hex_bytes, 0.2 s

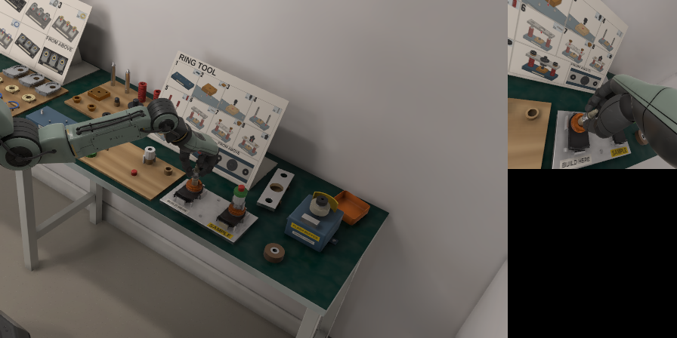R 9 984 1260, 3 100 4, 86 -4 50, 15, tips 20 39 149, 31 73 150, 8 73 150, -14 51 67. Camera 1863, 11 60 79, 98 -18 0

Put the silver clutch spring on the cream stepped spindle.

80C807830800800800FF2800800800800800800800800800800800800
